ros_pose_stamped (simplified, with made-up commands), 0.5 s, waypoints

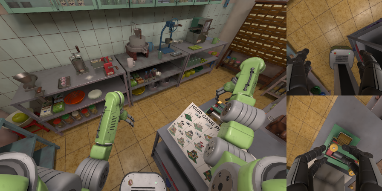R 560 -547 203, 0 0 -100, -45 -89 0, 40, tips 18 -28 147, 18 28 147, -18 27 147, -18 -28 146. L 435 148 88, 0 0 -100, 0 -100 0, 126, tips 18 74 147, 18 -74 147, -18 -74 147, -18 74 147. Base. Camera 114 -1 705, 69 1 -72, 1 -100 0
right_pose: {position: {x: 0.5596, y: -0.5473, z: 0.2030}, orientation: {x: -0.973, y: 0.230, z: -0.001, w: 0.001}}
right_gripper: {position: 0.0398}
right_thumb: {thumb_x: 0.0183, thumb_y: -0.0281, thumb_z: 0.1469}
right_index: {index_x: 0.0184, index_y: 0.0277, index_z: 0.1466}
right_middle: {middle_x: -0.0184, middle_y: 0.0271, middle_z: 0.1468}
right_ring: {ring_x: -0.0184, ring_y: -0.0278, ring_z: 0.1465}
left_pose: {position: {x: 0.4347, y: 0.1477, z: 0.0879}, orientation: {x: -1.000, y: 0.000, z: 0.001, w: 0.001}}
left_gripper: {position: 0.1261}
left_thumb: {thumb_x: 0.0184, thumb_y: 0.0740, thumb_z: 0.1466}
left_index: {index_x: 0.0184, index_y: -0.0741, index_z: 0.1465}
left_middle: {middle_x: -0.0184, middle_y: -0.0741, middle_z: 0.1465}
left_ring: {ring_x: -0.0184, ring_y: 0.0741, ring_z: 0.1465}
base: {forward: 0.0000, left: 0.0000, turn_left: 0.000}

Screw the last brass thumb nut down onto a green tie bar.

right_pose: {position: {x: 0.5127, y: -0.5714, z: 0.2131}, orientation: {x: -0.978, y: 0.210, z: -0.001, w: 0.001}}
right_gripper: {position: 0.0396}
right_thumb: {thumb_x: 0.0182, thumb_y: -0.0279, thumb_z: 0.1468}
right_index: {index_x: 0.0184, index_y: 0.0276, index_z: 0.1467}
right_middle: {middle_x: -0.0184, middle_y: 0.0273, middle_z: 0.1467}
right_ring: {ring_x: -0.0184, ring_y: -0.0279, ring_z: 0.1465}
left_pose: {position: {x: 0.4346, y: 0.1478, z: 0.0881}, orientation: {x: -1.000, y: 0.000, z: 0.000, w: 0.001}}
base: {forward: -0.0001, left: 0.0000, turn_left: 0.000}
